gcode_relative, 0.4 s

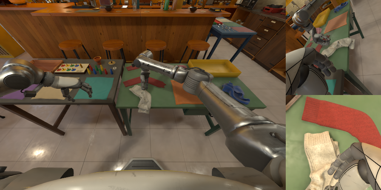R 655 -4 872, -69 0 -72, 72 0 -69, 23, tips 15 31 134, 24 70 136, 6 70 136, -11 71 131. L 461 343 1000, 0 0 -100, -50 87 0, 69, tips 12 -8 134, 25 -94 135, 7 -93 135, -11 -94 131. Base. Head 0 50. Camera 133 3 1415, 64 0 -77, 0 -100 0

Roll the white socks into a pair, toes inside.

T1 G91 G1 X-5.2 Y-0.3 Z15.9 A0.0 B-13.8 C0.1 S30.5
T1 M100 (thumb) -0.7 -2.9 0.2
T1 M100 (index) 0.4 4.4 -0.1
T1 M100 (middle) 0.0 3.2 0.1
T1 M100 (ring) 0.0 3.2 0.0
T2 G91 G1 X-0.2 Y0.0 Z0.1 A0.0 B0.0 C0.0 S69.3
